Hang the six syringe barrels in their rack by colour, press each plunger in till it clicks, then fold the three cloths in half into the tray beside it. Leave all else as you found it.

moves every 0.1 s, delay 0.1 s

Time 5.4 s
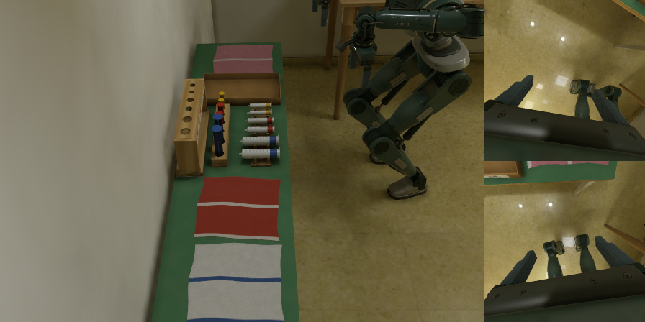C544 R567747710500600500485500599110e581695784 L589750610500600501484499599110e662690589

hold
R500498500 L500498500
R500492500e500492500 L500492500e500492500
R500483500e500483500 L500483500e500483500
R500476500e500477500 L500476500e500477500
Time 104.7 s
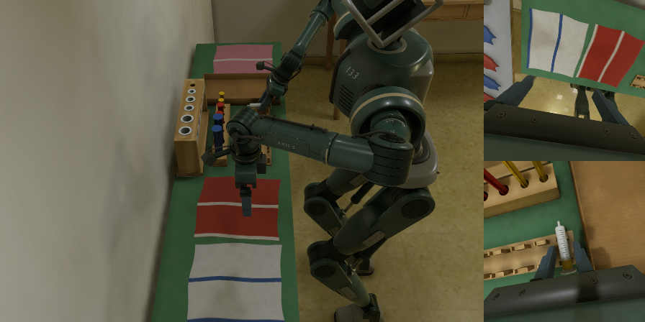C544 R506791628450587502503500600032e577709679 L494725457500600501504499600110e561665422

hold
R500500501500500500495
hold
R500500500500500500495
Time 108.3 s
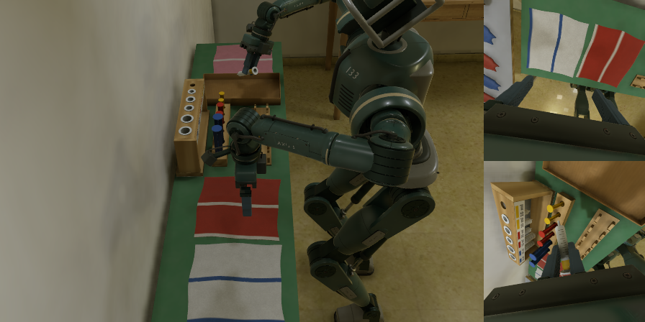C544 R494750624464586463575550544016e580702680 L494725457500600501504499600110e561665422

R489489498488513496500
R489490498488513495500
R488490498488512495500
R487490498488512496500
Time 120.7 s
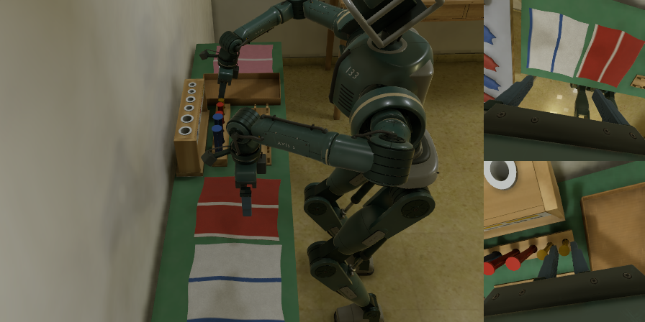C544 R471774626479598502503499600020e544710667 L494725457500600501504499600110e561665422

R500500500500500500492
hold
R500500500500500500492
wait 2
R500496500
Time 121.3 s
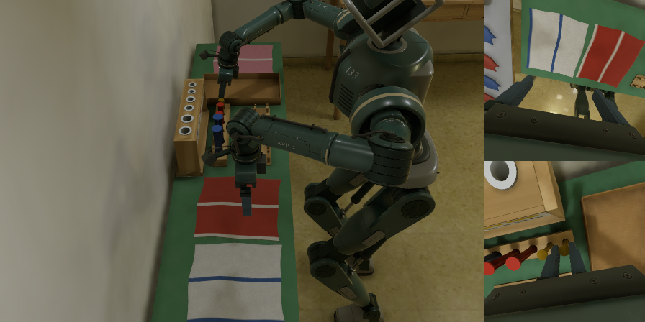C544 R471774626479598502503499600018e544710667 L494725457500600501504499600110e561665422

R500491500
R500485500
R500480500
R500475500
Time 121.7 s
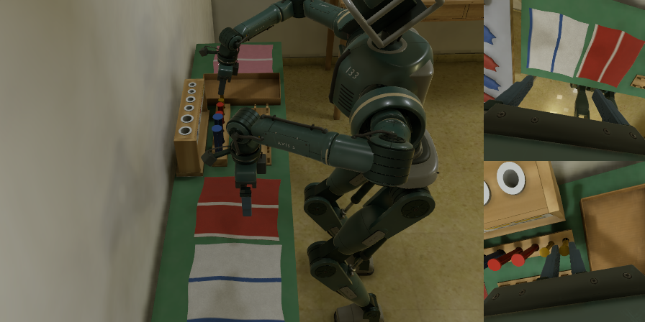C544 R471769626479598502503499600018e544709667 L494725457500600501504499600110e561665422

R500470500
R500465500
R501462500e500485501
R500461500e499484499
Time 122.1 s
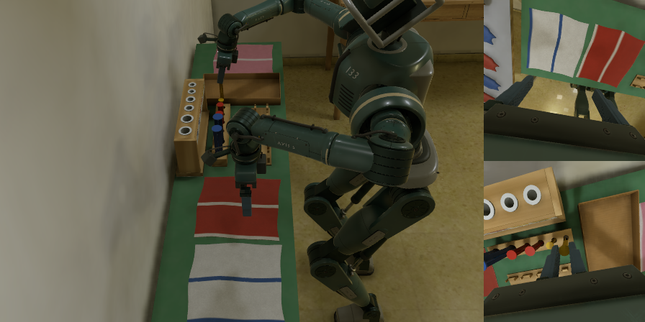C544 R471756626479598501503499600018e545705668 L494725457500600501504499600110e561665422

R500461500e497486498
R498461500e496486497
R496462499
R489464498
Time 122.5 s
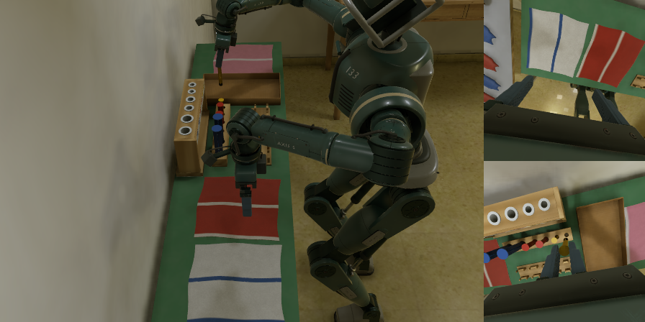C544 R470737626479598501504499600018e543697667 L494725457500600501504499600110e561666422

R482467496
R473476494
R467485492499500500500
R464493491
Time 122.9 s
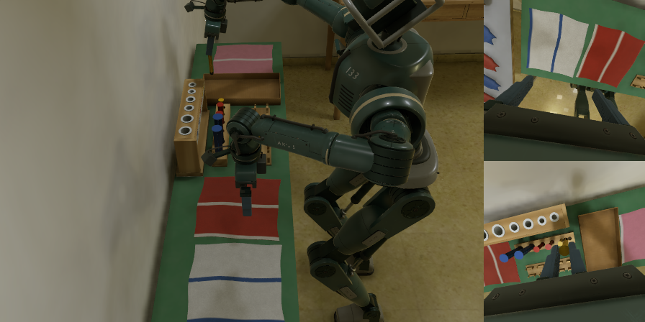C544 R460727624480598501504500600018e534692659 L494725457500600501504499600110e561665422

R465499492
R470504493
R477508495
R486510497
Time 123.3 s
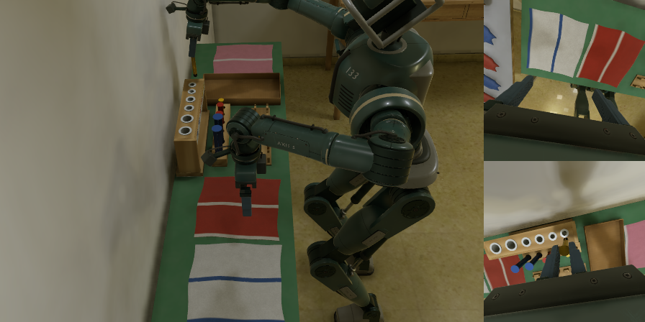C544 R449727620480598500503500600018e527692651 L494725457500600501504499600110e561665422

R494510499
hold
R500502501
hold
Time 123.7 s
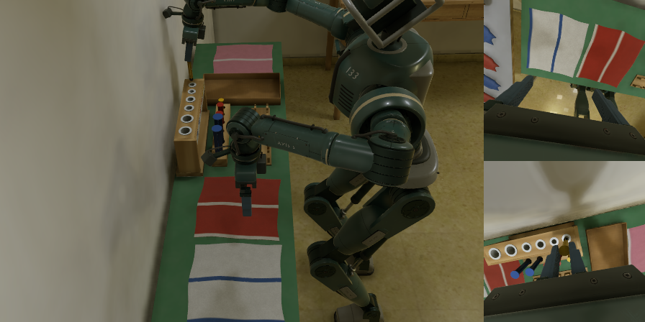C544 R446730620479598500504500600018e525693649 L494725457500600501504499600110e561665422

hold
R500501500
R500502500
R500504500501500500500
R501505500
R501505499501500501500
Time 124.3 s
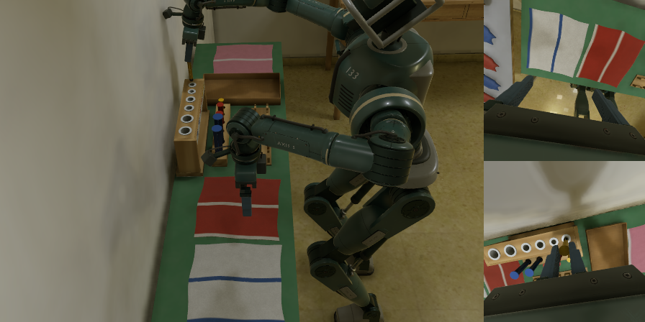C544 R446731620479598501504500600018e525693649 L494725457500600501504499600110e561665422

R501505500
R500504500
R500504500
R500505499
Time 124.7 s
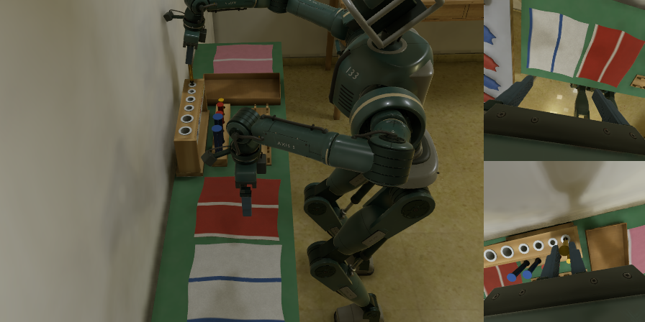C544 R446733620479598502504499600018e525694650 L494725457500600501504499600110e561665422

R500505499
R500505500
R500506500
R500506500
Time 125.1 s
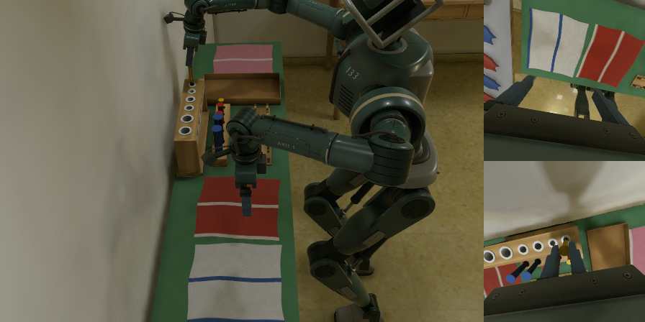C544 R446735620478598502504499600018e525695650 L494725457500600501504499600110e561665422

R500506500
R500506500
R500506500
R500505500
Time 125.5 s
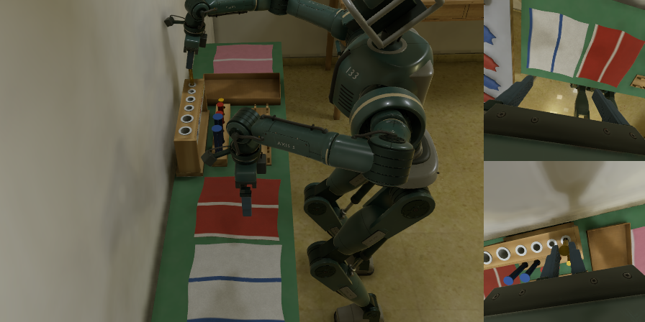C544 R446738620479598502504499600018e525697650 L494725457500600501504499600110e561665422

R500505500
R500506500
R500506500
R500506500
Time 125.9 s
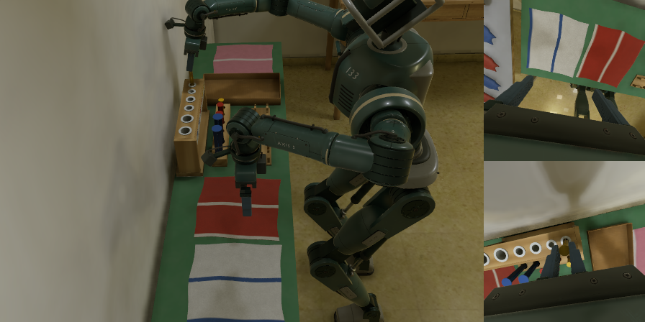C544 R446740620479598502504499600018e525698651 L494725457500600501504499600110e561665422

R500506500
R500506500
R500505500
R500505500
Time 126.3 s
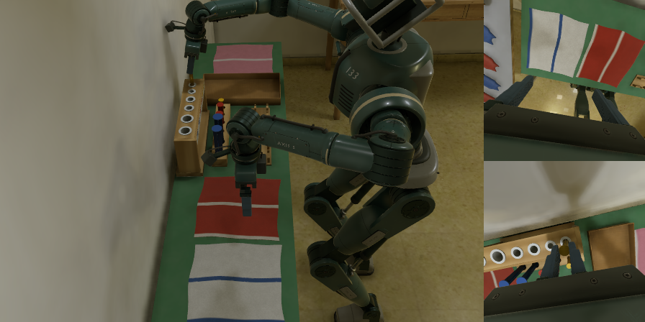C544 R446743620479598502504499600018e525699651 L494725457500600501504499600110e561665422

R500506500
R500506500
R500506500
R500506500
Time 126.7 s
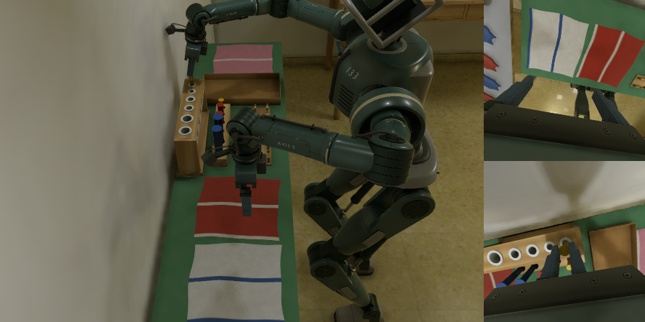C544 R446745620479598502504499600018e526699651 L494725457500600501504499600110e561665422

R500506500
R500505500
R500505500
R500506500
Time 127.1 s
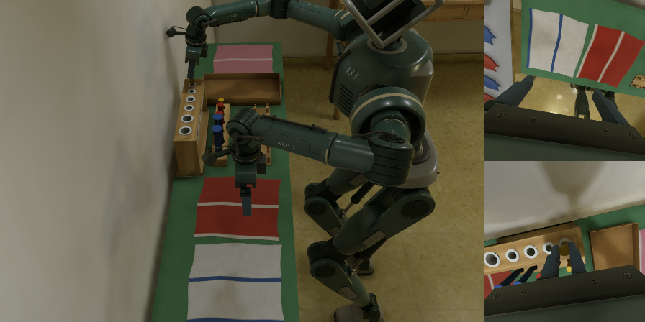C544 R446747620479598502503499600018e526700651 L494725457500600501504499600110e561665422

R500506500
R500506500
R500506501
R500506501
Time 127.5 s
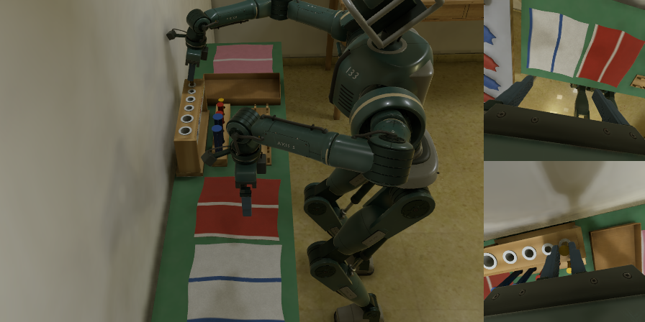C544 R446750620479598502503499600018e526702651 L494725457500600501504499600110e561665422

R500505500
R500505499
R500506500
R500506500
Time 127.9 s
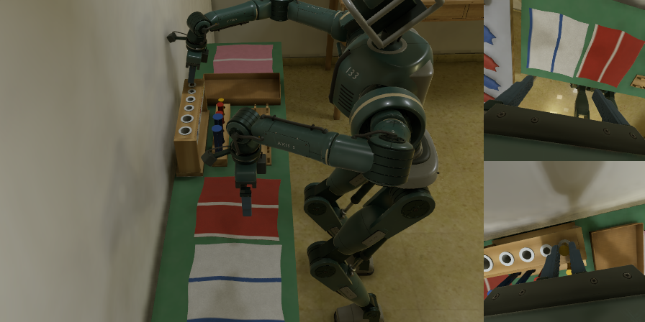C544 R446752620478598502504499600018e526703651 L494725457500600501504499600110e561665422

R500506500
R500506500
R500507500
R500500500
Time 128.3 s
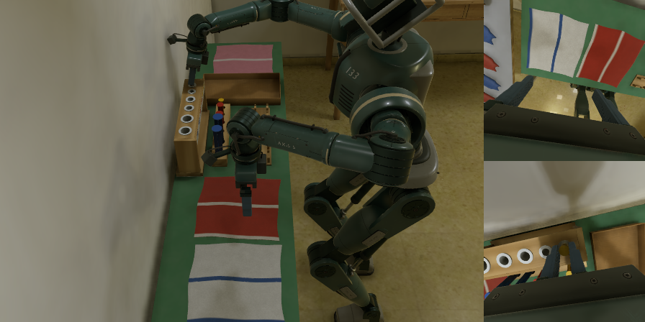C544 R446754620478598502504499600018e526703651 L494725457500600501504499600110e561665422

hold
hold
hold
hold
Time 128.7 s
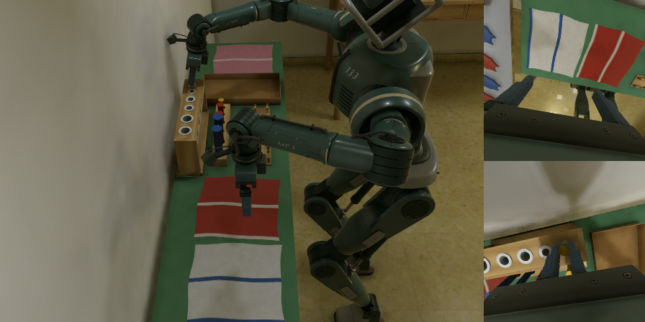C544 R446754620478598502503499600018e526703651 L494725457500600501504499600110e561665422

hold
R500501500
R500502500
R500503500
R500504500
hold
R500506500
hold
R500507500
R500508500
R500509500
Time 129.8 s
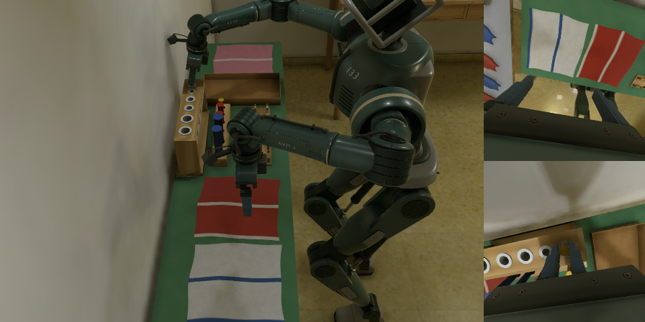C544 R446754620478598502504499600018e526703651 L494725457500600501504499600110e561665422

R501509500
R501510501500500499500
R500511501
R500512500
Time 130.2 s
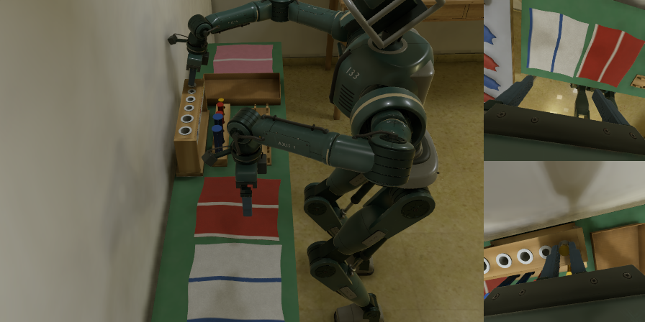C544 R446754620477597502504499600018e526704652 L495725457500600501504499600110e561665422

R501513500
hold
hold
R501510501
R501507501
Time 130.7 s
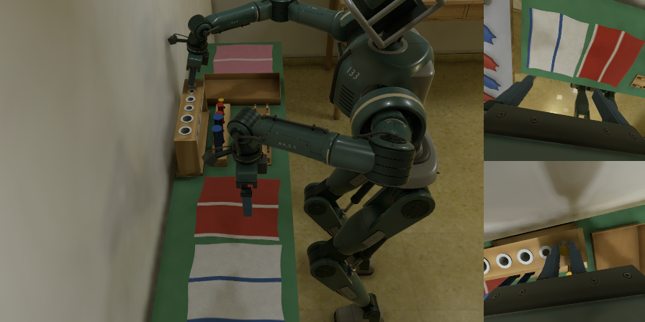C544 R446754620477597502504499600018e526704652 L495725457500600501504499600110e561665422

R501504501
R501501500
R500499500
R500497500
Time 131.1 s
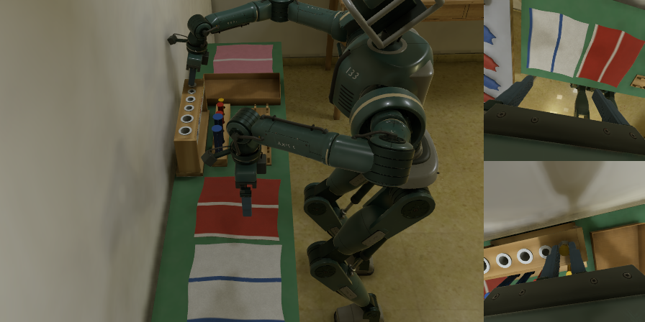C544 R446754620479598502504499600018e526703651 L494725457500600501504499600110e561665422

hold
hold
hold
R500500500500500500513
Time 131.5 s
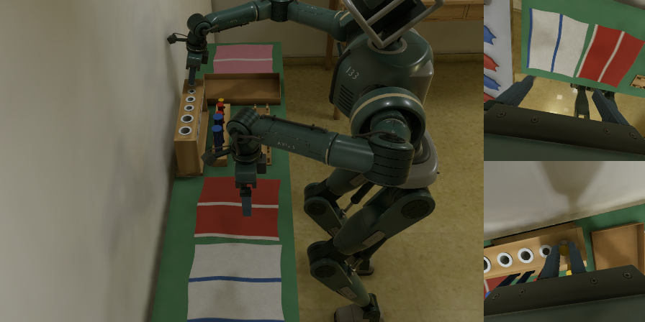C544 R446753620479598502504499600018e526703651 L494725457500600501504499600110e561665422

hold
hold
hold
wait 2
R501496500
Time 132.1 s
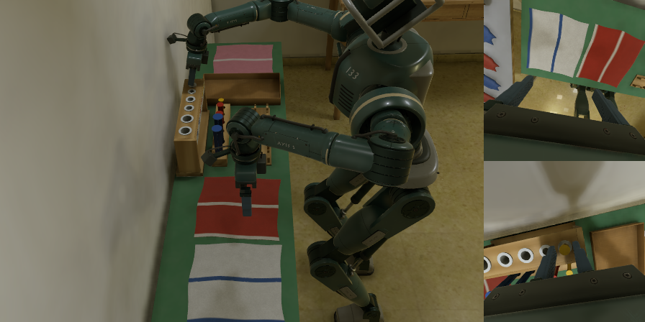C544 R446753620479598502503499600031e526703651 L494725457500600501504499600110e561665422

R504492500
R509487499
R514486498
R523489497
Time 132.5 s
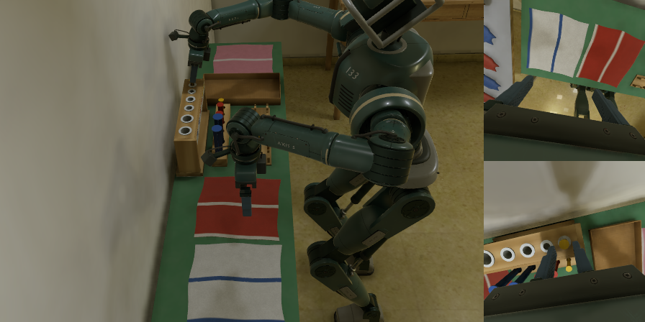C544 R450748619478598502503499600031e528701654 L494725457500600501504499600110e561665422

R530495496
R533500495
R533504494
R529512495499500499500
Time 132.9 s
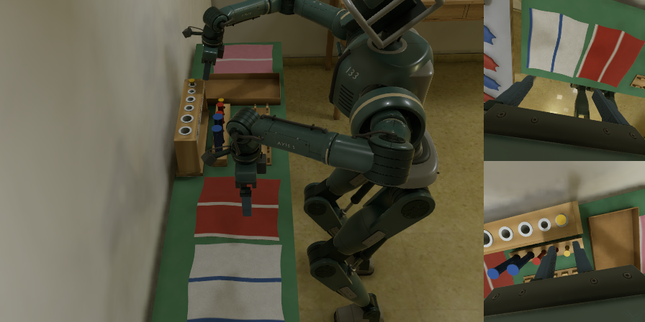C544 R463748618478598502504499600031e535701661 L494725457500600501504499600110e561665422

R524520496
R516527497
R509531498
R503529499
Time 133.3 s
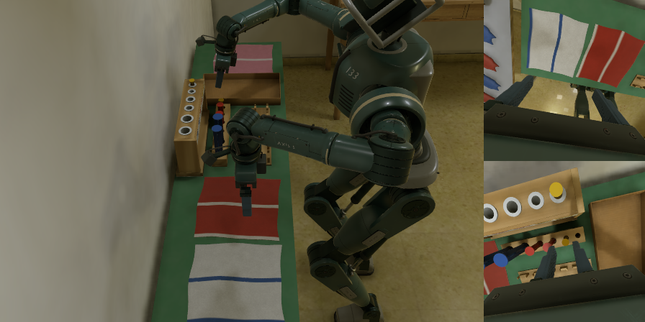C544 R470756617479598502504499600031e539704664 L494725457500600501504499600110e561665422

R501525500
R500518500499500500500
R500512500
R500506500
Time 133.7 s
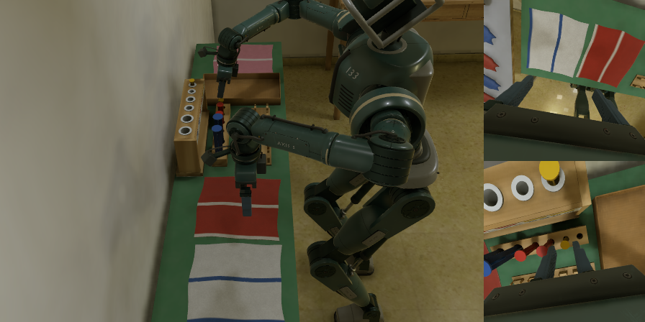C544 R471766616479598501504500600031e540708664 L494725457500600501504499600110e561665422

hold
hold
hold
R500504500
R499508500
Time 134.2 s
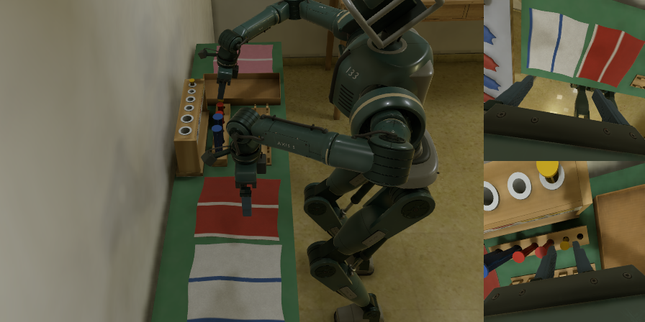C544 R471767616479598501504500600031e540709664 L494725457500600501504499600110e561665422

R499513500501500499500
R499515499
R500512499
R500508500
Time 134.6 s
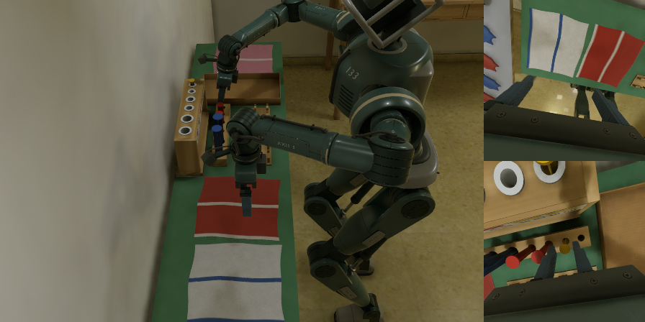C544 R470773616480598502503499600031e539711663 L494725457500600501504499600110e561665422

R500504500
hold
hold
R500500500500500500492
hold
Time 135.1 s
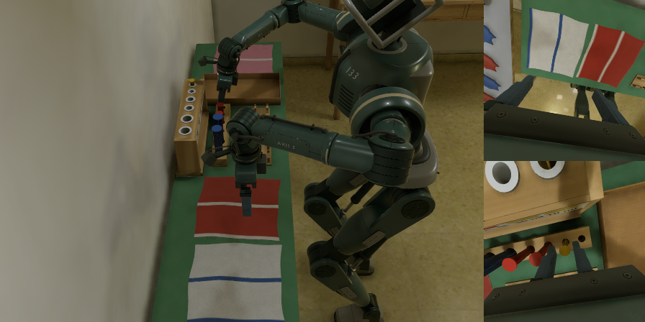C544 R470774616480598502504499600031e539711663 L494725457500600501504499600110e561665422

R500500500500500500492
R500500500500500500492
hold
R500500500500500500492
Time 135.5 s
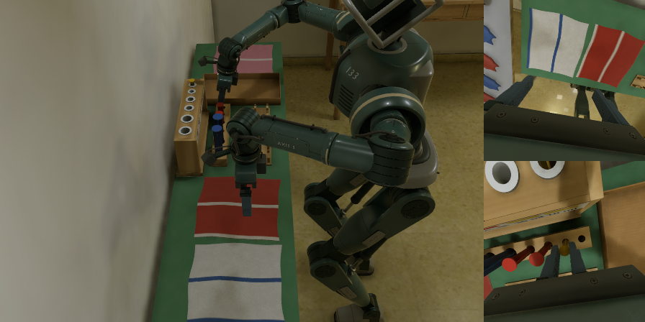C544 R470774616480598502504499600018e539711663 L494725457500600501504499600110e561665422

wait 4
R500496500
R500491500
R500486500
R500482500
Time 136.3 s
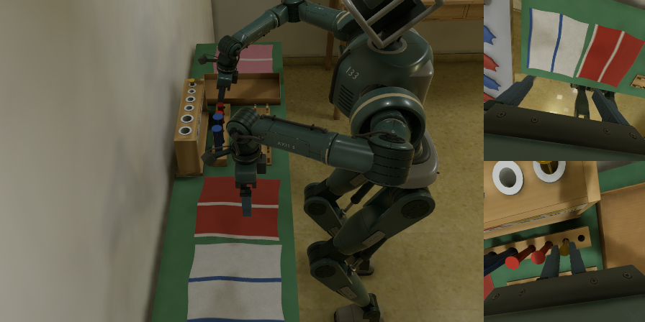C544 R470771616480598502504499600018e539711663 L494725457500600501504499600110e561665422

R500475500
R500470500e501486502
R500466500
R500464500
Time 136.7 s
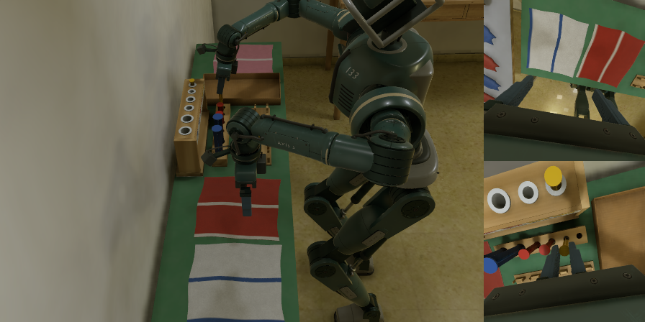C544 R470760616479598502504499600018e539707664 L494725457500600501504499600110e561665422

R500463500
R500462500
R498461500
R495462499
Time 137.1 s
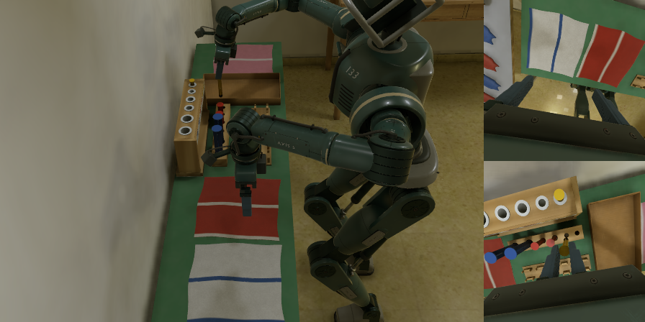C544 R470742616480598501504499600018e538699663 L494725457500600501504499600110e561665422

R489465498
R483469496
R474477494
R468486492
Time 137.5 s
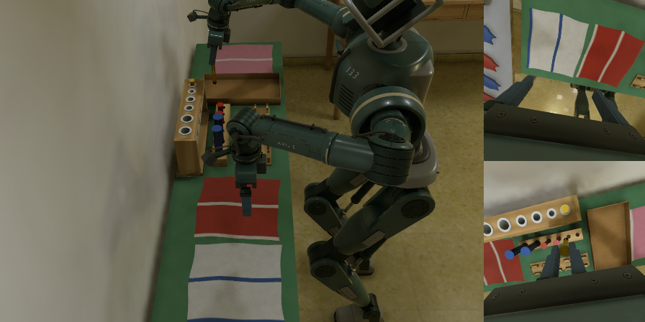C544 R463729614480598501504499600018e532694658 L494725457500600501504499600110e561665422

R464494492500500501500
R465499492
R471503493
R478507495
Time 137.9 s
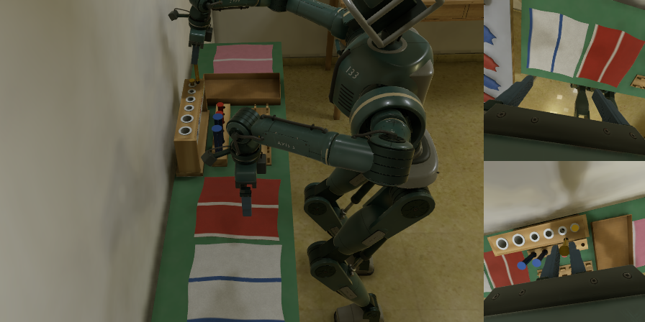C544 R449728611480598501504500600018e523693647 L494725457500600501504499600110e561665422

R488510498
R495510499
R499506500
hold
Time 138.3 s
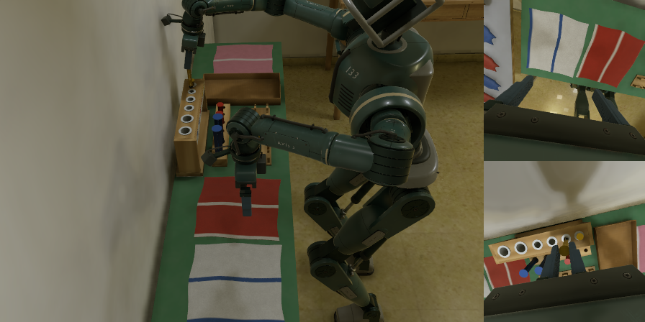C544 R446731610479598501504499600018e522694645 L494725457500600501504499600110e561665422

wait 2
R500502500
R500504500
R500504500
R500504500
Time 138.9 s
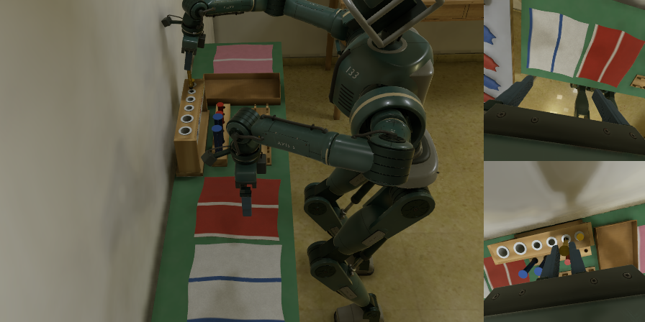C544 R446732610479598501504499600018e522694645 L494725457500600501504499600110e561665422

R500504500
R500504500499500500500
R500504500
R500505500
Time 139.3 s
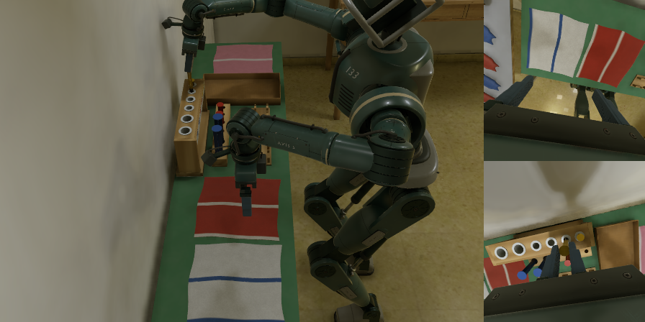C544 R446734610479598501504500600018e522696646 L494725457500600501504499600110e561665422

R500506500
R500506500
R500506500
R500506500
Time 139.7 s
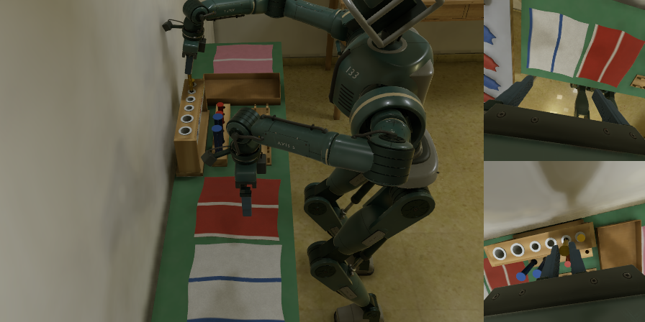C544 R446736610479598501504500600018e522697646 L494725457500600501504499600110e561665422

R500506500
R500506500
R500506500
R500506500
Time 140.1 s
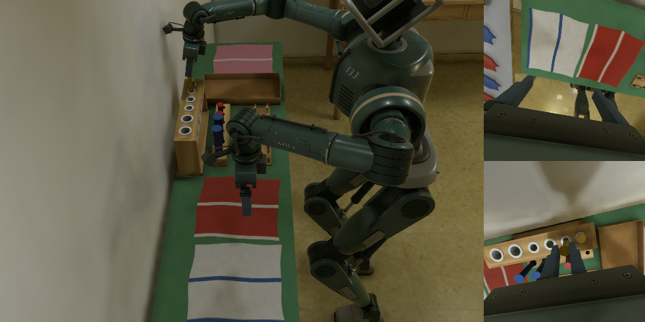C544 R446739610479598501504500600018e522698646 L494725457500600501504499600110e561665422

R500506500
R500506500
R500505500
R500505500
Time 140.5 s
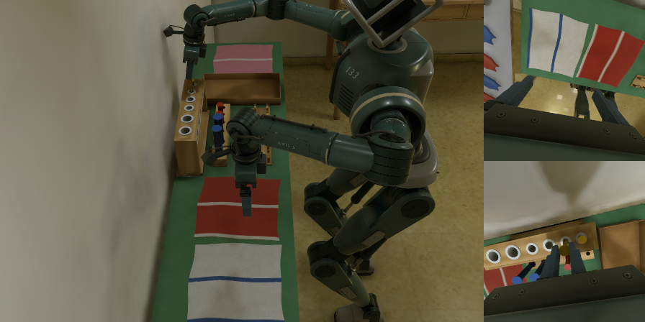C544 R446742610479598501504500600018e522699647 L494725457500600501504499600110e561665422

R500506500
R500506500
R500506500
R500506500
